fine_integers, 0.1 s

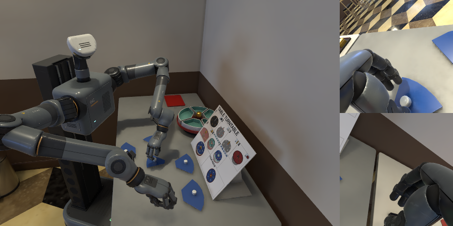R 599 -395 203, 16 2 -99, 98 12 16, 26, tips 16 25 123, 25 68 124, 6 68 124, -13 40 67. L 424 -17 58, -2 1 -100, 19 98 1, 39, tips 17 -19 123, 26 -75 125, 6 -75 124, -13 -40 66. Base. Camera 752 -849 841, -24 83 -51, 96 29 2
59945,-39548,20331,20107,22681,1885,2603,1634,2536,12335,2544,6797,12426,560,6781,12421,-1312,4042,6683,42411,-1686,5789,-2914,-31121,-123,3929,1691,-1893,12332,2608,-7477,12452,560,-7466,12433,-1312,-4031,6628,0,0,0

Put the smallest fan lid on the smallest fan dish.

59950,-39565,20311,20109,22684,1887,2609,1644,2520,12303,2577,6793,12425,560,6785,12418,-1314,4041,6692,42558,-1782,5176,-2924,-31228,-36,3613,1691,-2193,12332,2608,-7277,12452,560,-7266,12433,-1329,-3995,6608,1,1,0
